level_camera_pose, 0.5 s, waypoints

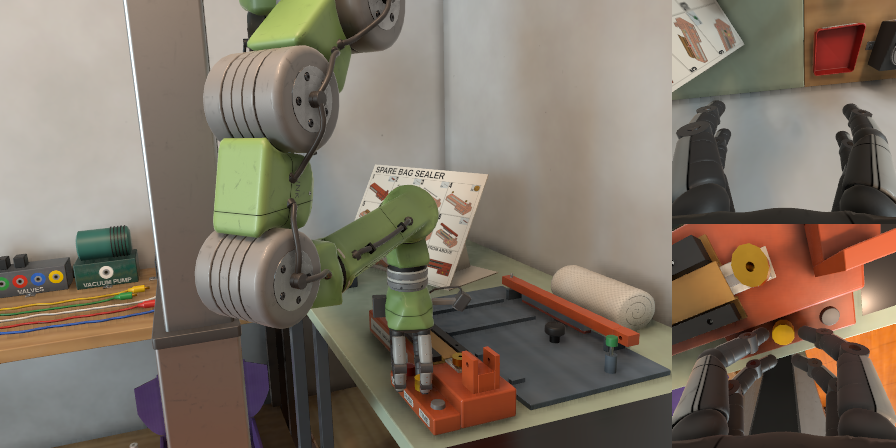R 91 425 795, 0 100 0, -3 0 -100, 31, tips 18 -24 146, 18 24 146, -18 16 145, -18 -17 145. L -147 143 1643, -2 97 26, -99 2 -15, 126, tips 18 74 147, 18 -74 147, -18 -74 147, -18 74 147. Base. Camera 472, -1 22 98, 100 6 0
R523606449500600500497500400031t500500500i500500500m500500500r500500500 L463536661498597526401502485126t500500500i500500500m500500500r500500500 B500500500

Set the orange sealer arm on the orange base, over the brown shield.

R524600450501600501495501400031t501500501i500499501m500507502r500494502
